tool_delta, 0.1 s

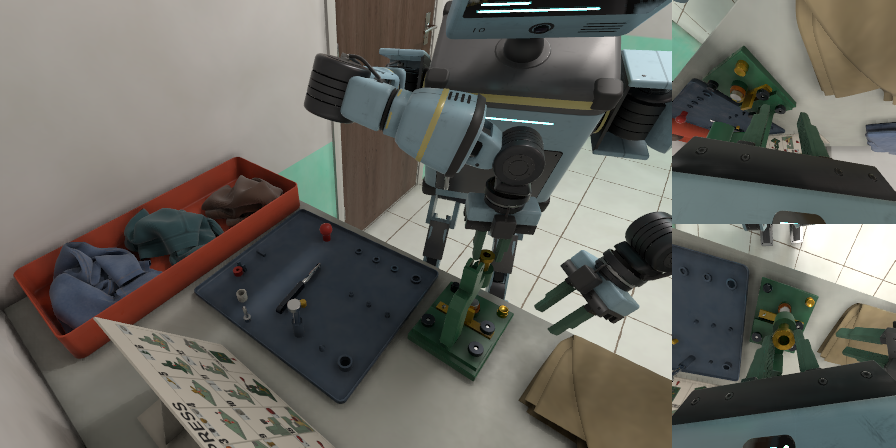R 261 502 501, -1 100 1, 98 1 -18, 28. L 360 577 409, -57 82 -4, 7 0 -100, 40. Base. Camera 701, -3 64 77, 100 5 0

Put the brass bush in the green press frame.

R500500505500500500472 L500500500 B500500500
